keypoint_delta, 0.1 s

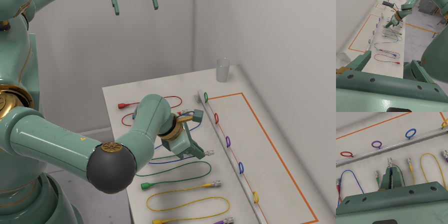R 69 925 868, 58 81 11, 19 0 -98, 5. L -108 712 1276, 21 57 -79, -97 -1 -26, 110. Camera 997, -1 67 75, 100 2 0

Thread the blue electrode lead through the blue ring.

R520494453498500503498500514 L500500500501501500501501500
